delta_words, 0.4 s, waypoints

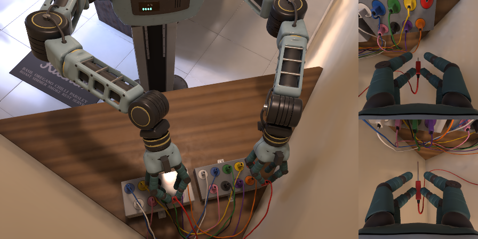R 13 652 106, 23 73 -64, 94 1 35, 21, tips 19 -18 131, 19 19 131, -19 11 130, -19 -11 129. L 271 712 165, 4 89 -45, 100 0 9, 21, tips 19 18 131, 19 -19 131, -19 -11 129, -19 11 129. Base. Camera 906, 5 91 42, 100 -5 0

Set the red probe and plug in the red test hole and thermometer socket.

R left 9 down 12 away 86 tipnear 1 cw 3 open 1t500500500i500501500m500480490r500520490 L right 9 down 21 away 90 ccw 3 open 1t500500500i500500500m500520490r500479490 B500500500
